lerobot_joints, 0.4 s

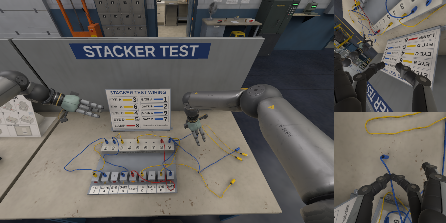R joints 88 9 -126 62 -63 3 -58, 636 -171 96, 10 -20 -97, -91 -43 0, 0, tips 0 -8 146, 23 78 145, 0 6 147, -23 87 141. L joints 79 64 -78 69 -69 40 -22, 615 364 314, 22 -72 -65, 61 62 -49, 23, tips 0 21 145, 23 -102 129, 0 -19 147, -23 -99 133. Torso joints 921. Base. Head 0 45. Camera 138 2 789, 70 0 -71, 0 -100 0
{"right_j1.pos": 87.9, "right_j2.pos": 9.4, "right_j3.pos": -126.2, "right_j4.pos": 62.3, "right_j5.pos": -62.8, "right_j6.pos": 2.9, "right_j7.pos": -58.3, "right_grip.pos": 0, "right_thumb_x.pos": 0.0, "right_thumb_y.pos": -8.0, "right_thumb_z.pos": 146.1, "right_index_x.pos": 23.0, "right_index_y.pos": 77.8, "right_index_z.pos": 144.9, "right_middle_x.pos": 0.0, "right_middle_y.pos": 6.2, "right_middle_z.pos": 147.4, "right_ring_x.pos": -23.0, "right_ring_y.pos": 86.8, "right_ring_z.pos": 141.4, "left_j1.pos": 78.6, "left_j2.pos": 63.6, "left_j3.pos": -78.0, "left_j4.pos": 68.9, "left_j5.pos": -68.5, "left_j6.pos": 39.8, "left_j7.pos": -21.6, "left_grip.pos": 18, "left_thumb_x.pos": 0.0, "left_thumb_y.pos": 21.1, "left_thumb_z.pos": 144.8, "left_index_x.pos": 23.0, "left_index_y.pos": -102.4, "left_index_z.pos": 129.1, "left_middle_x.pos": 0.0, "left_middle_y.pos": -19.4, "left_middle_z.pos": 146.6, "left_ring_x.pos": -23.0, "left_ring_y.pos": -98.6, "left_ring_z.pos": 132.7, "t1.pos": 920.7, "forward.pos": 0.0, "left.pos": 0.0, "turn_left.pos": 0.0, "pan.pos": 0.0, "tilt.pos": 45.0}

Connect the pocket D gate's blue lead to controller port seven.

{"right_j1.pos": 84.3, "right_j2.pos": 6.1, "right_j3.pos": -126.2, "right_j4.pos": 60.1, "right_j5.pos": -61.8, "right_j6.pos": 1.2, "right_j7.pos": -56.1, "right_grip.pos": 0, "right_thumb_x.pos": 0.0, "right_thumb_y.pos": 15.7, "right_thumb_z.pos": 132.5, "right_index_x.pos": 23.0, "right_index_y.pos": 77.8, "right_index_z.pos": 144.8, "right_middle_x.pos": 0.0, "right_middle_y.pos": -26.9, "right_middle_z.pos": 126.2, "right_ring_x.pos": -23.0, "right_ring_y.pos": 87.3, "right_ring_z.pos": 141.1, "left_j1.pos": 78.6, "left_j2.pos": 63.6, "left_j3.pos": -78.0, "left_j4.pos": 68.9, "left_j5.pos": -68.5, "left_j6.pos": 39.8, "left_j7.pos": -21.6, "left_grip.pos": 18, "left_thumb_x.pos": 0.0, "left_thumb_y.pos": 21.0, "left_thumb_z.pos": 144.7, "left_index_x.pos": 23.0, "left_index_y.pos": -102.2, "left_index_z.pos": 129.4, "left_middle_x.pos": 0.0, "left_middle_y.pos": -19.5, "left_middle_z.pos": 146.6, "left_ring_x.pos": -23.0, "left_ring_y.pos": -102.0, "left_ring_z.pos": 129.3, "t1.pos": 920.7, "forward.pos": 0.1, "left.pos": 0.1, "turn_left.pos": 0.0, "pan.pos": 0.0, "tilt.pos": 45.1}
